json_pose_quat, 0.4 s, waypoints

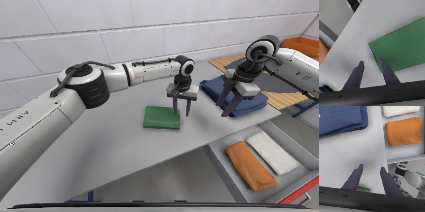R 468 -289 952, 0 0 -100, -100 -4 0, 54. L 501 -118 884, -3 -13 -99, 34 93 -13, 49. Base. Head 0 48. Camera 149 0 1326, 67 0 -74, 0 -100 0
{"right": {"position": [0.468, -0.289, 0.952], "rotation": [0.000, -0.721, 0.693, -0.001], "gripper": 0.054}, "left": {"position": [0.501, -0.118, 0.884], "rotation": [0.003, -0.175, -0.982, 0.067], "gripper": 0.049}, "base": [0.000, 0.000, 0.000], "head": [0.001, 0.838]}

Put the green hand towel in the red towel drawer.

{"left": {"position": [0.492, -0.070, 0.895], "rotation": [0.003, -0.284, -0.958, 0.021], "gripper": 0.052}}
